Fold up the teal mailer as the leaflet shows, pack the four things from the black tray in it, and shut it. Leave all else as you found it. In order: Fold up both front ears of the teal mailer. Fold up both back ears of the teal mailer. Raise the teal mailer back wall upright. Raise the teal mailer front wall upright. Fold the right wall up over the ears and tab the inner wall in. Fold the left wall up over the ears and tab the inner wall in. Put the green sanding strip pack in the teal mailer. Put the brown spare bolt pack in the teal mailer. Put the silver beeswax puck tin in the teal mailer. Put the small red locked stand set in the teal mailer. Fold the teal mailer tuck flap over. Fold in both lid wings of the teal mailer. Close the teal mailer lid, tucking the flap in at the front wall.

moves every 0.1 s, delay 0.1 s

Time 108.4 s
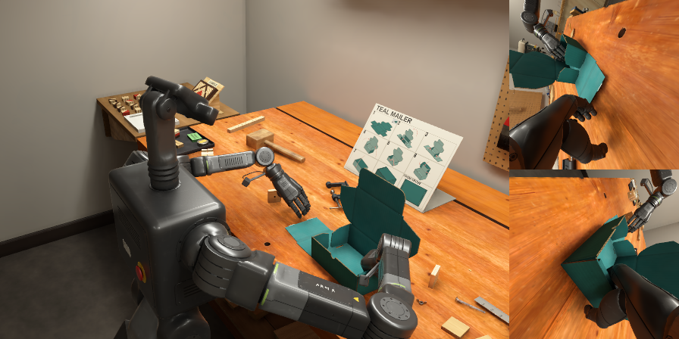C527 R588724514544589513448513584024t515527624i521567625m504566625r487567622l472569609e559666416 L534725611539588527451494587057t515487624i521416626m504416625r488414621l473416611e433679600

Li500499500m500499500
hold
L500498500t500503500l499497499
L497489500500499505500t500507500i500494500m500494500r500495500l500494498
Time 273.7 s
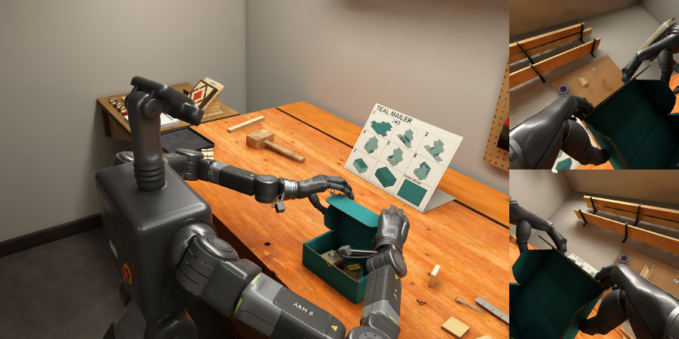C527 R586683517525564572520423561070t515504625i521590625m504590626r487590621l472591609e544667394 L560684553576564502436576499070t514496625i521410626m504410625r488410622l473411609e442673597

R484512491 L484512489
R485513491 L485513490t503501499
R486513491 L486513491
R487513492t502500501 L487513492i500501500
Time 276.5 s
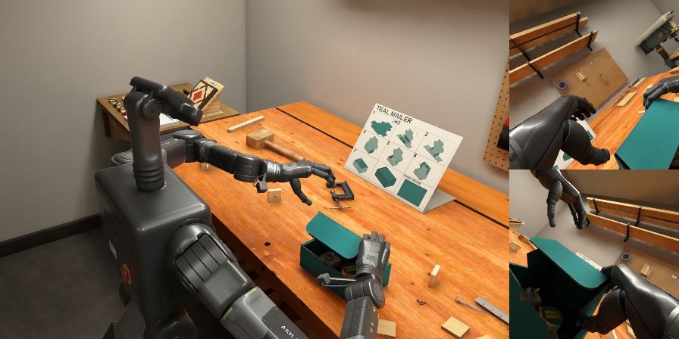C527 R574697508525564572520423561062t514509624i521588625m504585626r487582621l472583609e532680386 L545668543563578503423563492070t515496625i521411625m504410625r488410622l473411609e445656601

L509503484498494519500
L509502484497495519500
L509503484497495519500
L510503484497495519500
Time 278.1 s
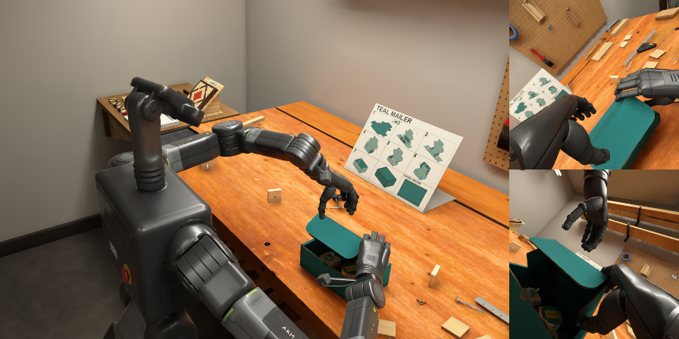C527 R574697508525564572520424561063t514508624i521588625m504585626r487582621l472583609e532680386 L554674526500600500404500471070t515496625i521411625m504411625r488410622l473411609e478640578

L497519500499500503500t500490500i500510500m500510500r500510500l499506500
L498517500t500491500i500505500m500505500r500505500l500503500
L498515500t500497500i500502500m500503500r500503500
L498513500t500502500m499500500
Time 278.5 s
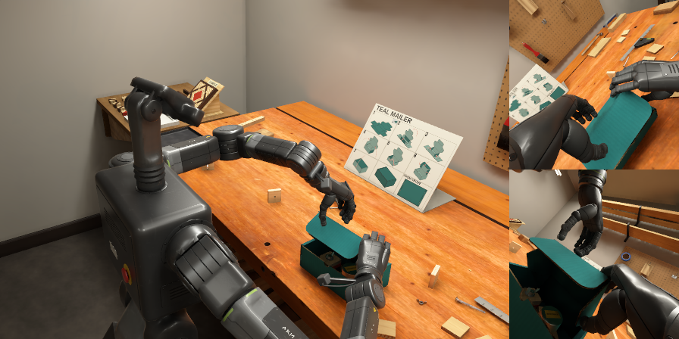C527 R574697508525564572520424561063t514508624i521588625m504585626r487582621l472583609e532680386 L553681526497600499404496471051t515486625i521421625m504420625r488420622l472419609e478645578

L498510501t500497500i500504500m500503500
L499507501500500499500t500499500i500501500m500501500
L499506501502500494500t500496499i500502500r500505500l500504500
R499497499t501497500i500501500m500504500r500508500l500505500 L498507501503500489500t500500499i500499500r500500499l500500501
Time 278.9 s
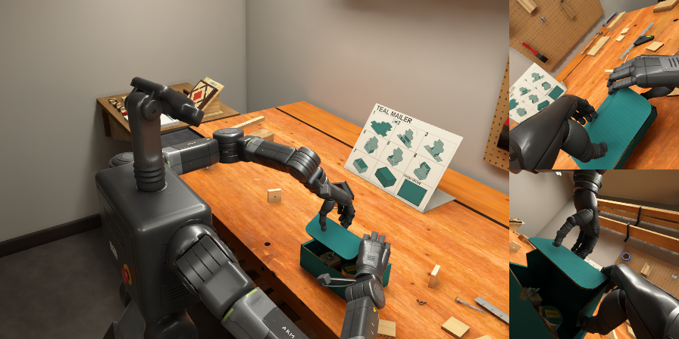C527 R574697508525564572520424561064t514508624i521588625m504585626r487582621l472583609e532680386 L553684526498600499404498471048t515485625i521422625m504422625r488421622l473419609e478647578

R503490493t501501500i500499500m500499500r500499500l500503500 L497508501503500486500r500499500l500499500
R507482484499500500500t501498500i500501500m500503500r500507500l500507499 L497509501503500487500t500501500
R508478471497500501500t501498500i500502500l501502500 L499509502502500491500
R505479461494500502500i500502500 L501510502502500494500
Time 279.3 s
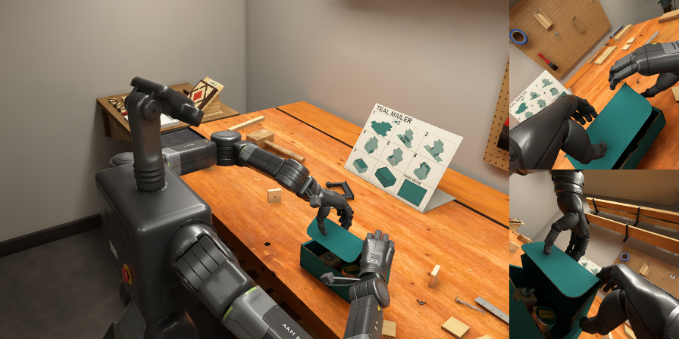C527 R576692503524566571520425562067t515506624i521588625m504588626r487588622l472590609e533671381 L554688527515599504406516471049t515485624i521421625m504422625r488421622l473419609e475651581

R503483459493500503500l501500500 L501510502501500496500e499504500
R501486461493500503500l500502499 L500511502501500496500
R500489465493499503500 L499510502501500496500t500500501
R499489464493499503500l499501500e482467481 L497512501502500495500
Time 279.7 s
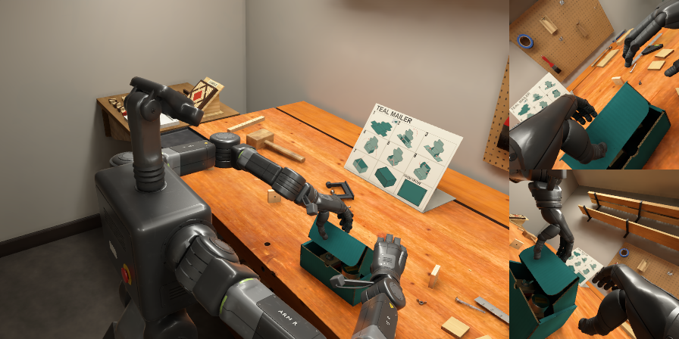C527 R578687487522573565523431569070t515504624i521589625m504589626r487590621l473591608e531651372 L554692527520598506406521472049t515486624i521421625m504422625r488421622l473419609e474653582

R500489462492500503500 L495512500502500493500
R500490459491500504500 L494513499502500491500i500501500
R500490464492500503500 L493515498503500488500t499498500
R500492470493500503500 L491517498504500486500
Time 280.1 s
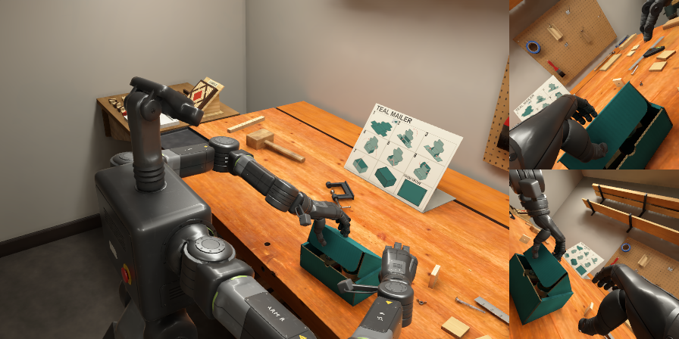C527 R579683474520579558524438575070t515504624i521589625m504589626r487590621l472591609e524645366 L553695526529595509409530473050t515486625i521421625m504422625r488421622l473419609e473656582

R500494481 L490518497504500485500t499497499
L490517497504500485500e495520498
L492512496502500492500i500502500e499511497
L495505494499499503500i499504500
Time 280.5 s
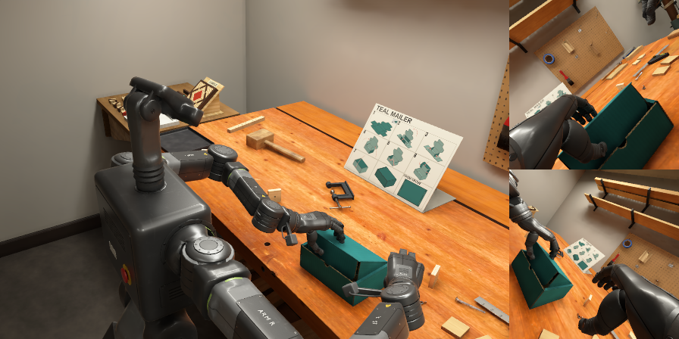C527 R579682467518582555525442578070t515504624i521589625m504589626r487590621l472591609e519644362 L551701525546587514416548475050t515485624i521419626m504421625r488421622l473419609e470664583

R499499501 L496500494496499513500
L496499494496500517500i500502500m500501500
L496500497497501513500t500496500i500502500m500501500r500504500l500504500
L497500499498501507500t500501500i501502500r500501500l500501500
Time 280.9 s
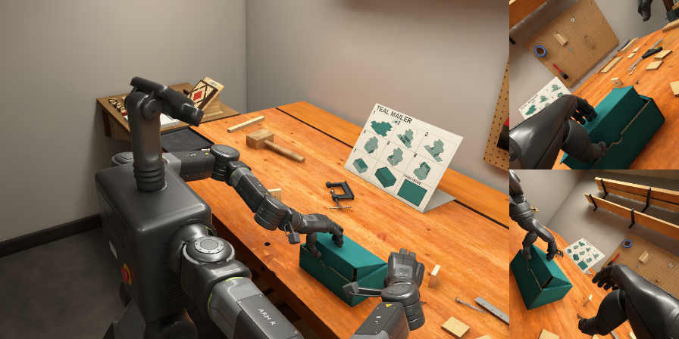C527 R579682467518582555525442578070t515504624i521589625m504589626r487590621l472591609e519644362 L549702522531594510410533473048t515483624i520420626m504420626r488422622l473420609e472662581

L498500500r500499500l500499500
Lr500498500l500498500
Li500503499m500503499
L498501499500500502500
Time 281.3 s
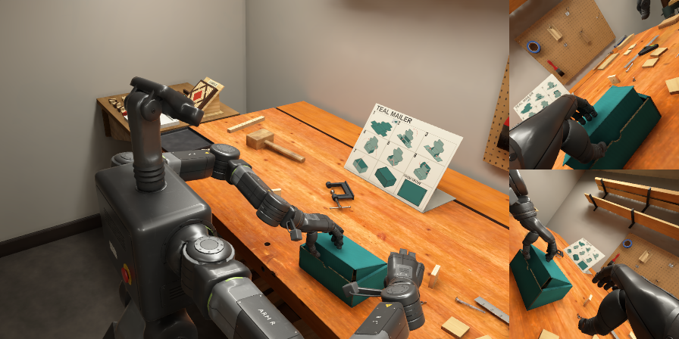C527 R579682467518582555525442578070t515504624i521589625m504589626r487590621l472591609e519644362 L549702522530595509409531473050t514484624i521420626m504420626r488421622l473419609e472662581

L495503496498501509500i500504499
L493504495496501515500m500503500e506493496
L494504496496501516500i500503500e506492496
L497504498496500514500e506494495
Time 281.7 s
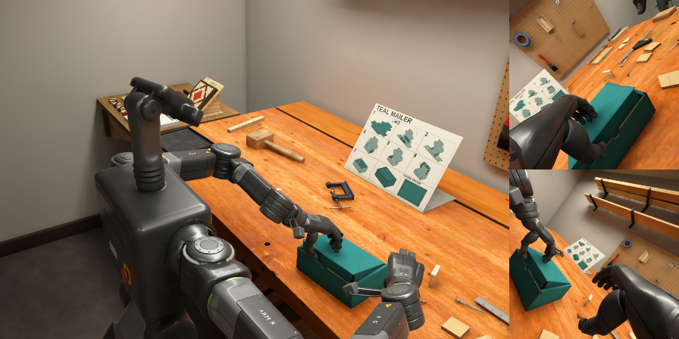C527 R579682467518582555525442578070t515504624i521589625m504589626r487590621l472591609e519644362 L547703521518598505406518473048t514485624i521422625m504422625r488421622l473419609e473661580

L498504499497500512500
L499504500497500512500
L499504500497500514500m500501500
L500504500496500515500i500501501
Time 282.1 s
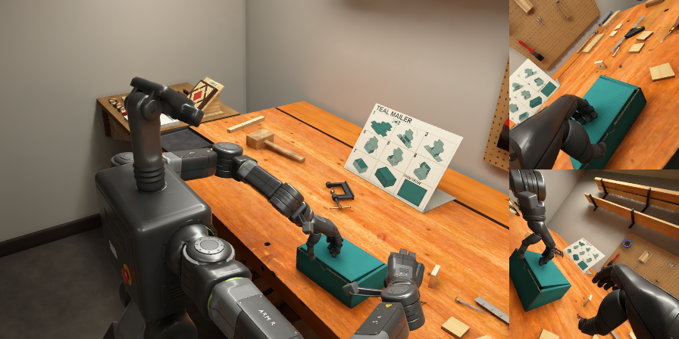C527 R579682467518582555525442578070t515504624i521589625m504589626r487590621l472591609e519644362 L546705520499600500404499472047t514485624i521423625m504423625r488421622l473419609e476659578

L500505500497500512500
L500505501498500508500m500499500
Li501501500
Li501500500m500498500
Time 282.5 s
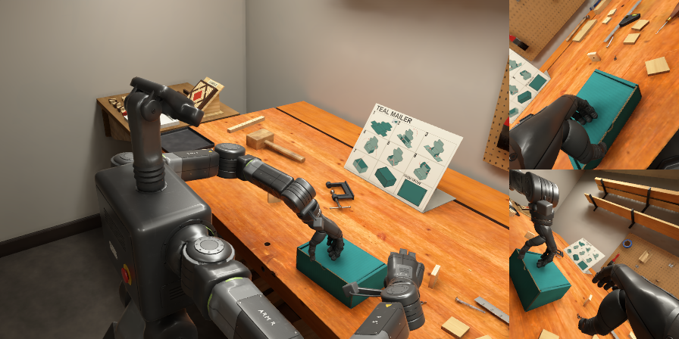C527 R579682467518582555525442578070t515504624i521589625m504589626r487590621l472591609e519644362 L546706520487599496405487472047t514485624i521423626m504423625r488421622l473419609e477659576

Li501499500m500499500
hold
L498503500t501501500i501498500m500499500r500499500l500499500
L497496500t501506500i501492500m500494500r500493500l500493500
L495486501t500512500i501484500m500488500r500488500l500489499
L490474503t500516500i500478499m500483500r500484500l500487497
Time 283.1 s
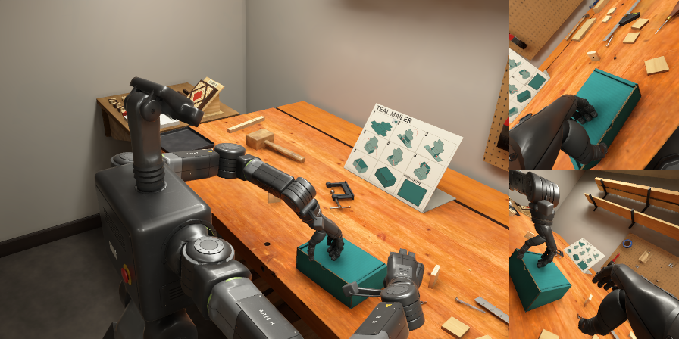C527 R579682467518582555525442578070t515504624i521589625m504589626r487590621l472591609e519644362 L545705520487599496405486472060t515490624i522415626m504416625r487415622l473412609e478658577

L481467506t500518500i499482499m500482500r500485499l500487495e494481512
L472464509t500517499i499487499m500483500r500487500l499487494
R498498501 L465464511
L463464511m500495500r500494500
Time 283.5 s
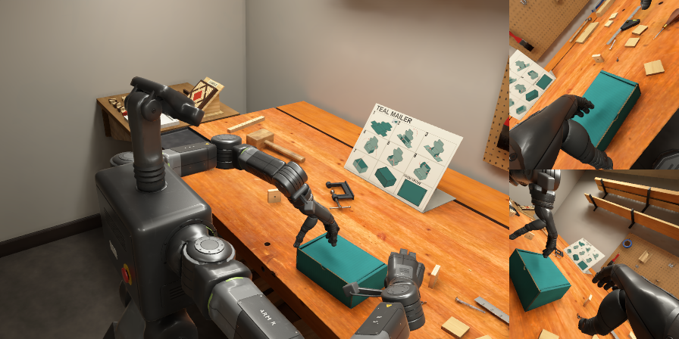C527 R579682467518582555525442578070t515504624i521589625m504589626r487590621l472591609e519643362 L536692522487599496405486472096t515511623i521394624m504395625r487397622l472397603e474651582

L464465510r500496500
L470471508
L478479506
L487488504
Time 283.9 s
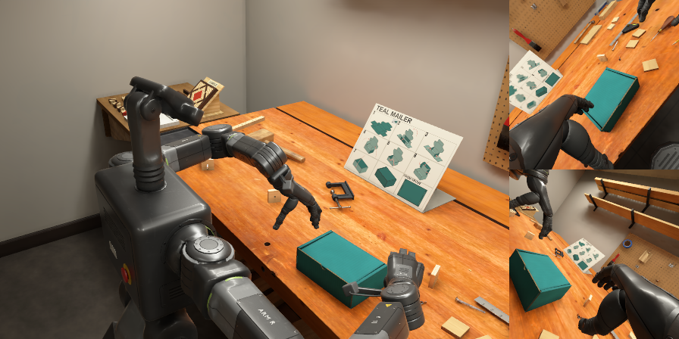C527 R579682467518582555525442578070t515504624i521589625m504589626r487590621l472591609e519643362 L524681525487599496405487472096t515512623i521394624m504394625r487393622l472396602e469646588

hold
hold
hold
L499499501
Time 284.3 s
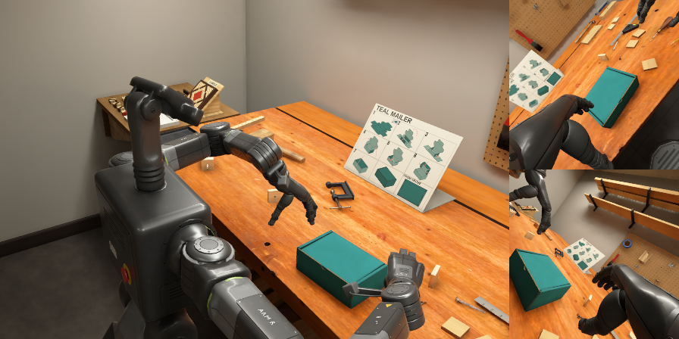C527 R579682467518582555525442578070t515504624i521589625m504589626r487590621l472591609e519643362 L523680525487599496405486472096t515512623i521394624m504394625r487393622l472396602e468646588

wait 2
L499499502
hold
L499499501
hold
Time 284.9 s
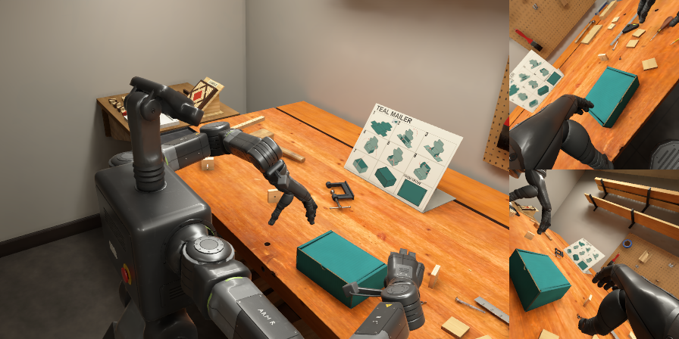C527 R579682467518582555525442578070t515504624i521589625m504589626r487590621l472591609e519643362 L523680525487599497405486472096t515512623i521394624m504394625r487393622l472396602e468645588

hold
hold
hold
hold
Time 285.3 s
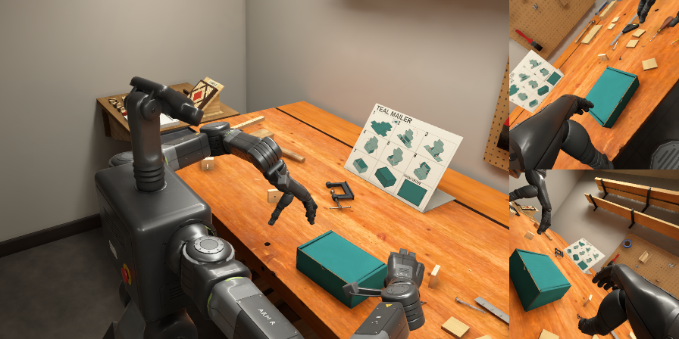C527 R579682467518582555525442578070t515504624i521589625m504589626r487590621l472591609e519643362 L523680525487599496405486472096t515512623i521394624m504394625r487393622l472396602e468645588

hold
hold
